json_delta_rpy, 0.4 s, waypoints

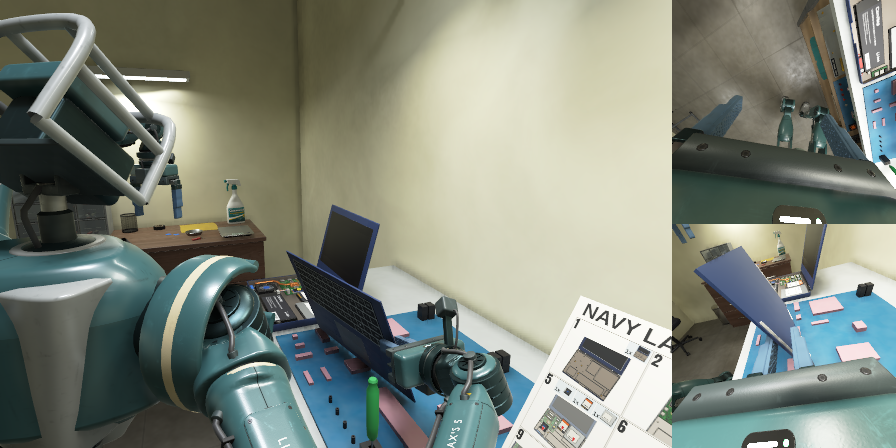R 295 -387 140, 73 64 -24, 67 -75 1, 20. L 472 250 306, 0 0 -100, 0 -100 0, 110. Base. Camera -324 -488 490, 93 31 -21, 31 -95 -1

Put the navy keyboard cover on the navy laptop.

{"right": {"position": {"x": 0.7, "y": 0.1, "z": -0.4}, "rotation": {"roll": -0.3, "pitch": 0.1, "yaw": 0.2}, "grip": 0.00}, "left": {"position": {"x": 0.0, "y": 0.0, "z": -0.1}}}
